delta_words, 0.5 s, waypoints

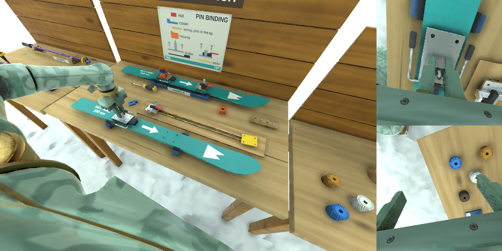R 523 321 78, 0 100 -1, 49 1 87, 110. L -328 499 484, -2 100 -1, 41 1 91, 13. Base. Head 28 51. Camera 578, 0 77 64, 100 0 0

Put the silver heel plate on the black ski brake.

R right 0 L down 6 tipaway 0 close 6
